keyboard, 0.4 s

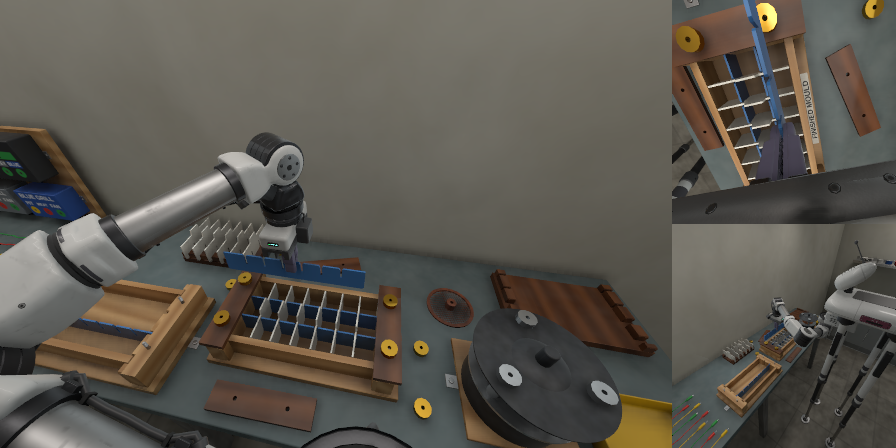R -89 382 346, 0 100 0, 19 0 98, 2. Base. Camera 1409, 0 63 78, 100 0 0

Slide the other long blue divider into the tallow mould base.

> x2 B -14 63 -0.1
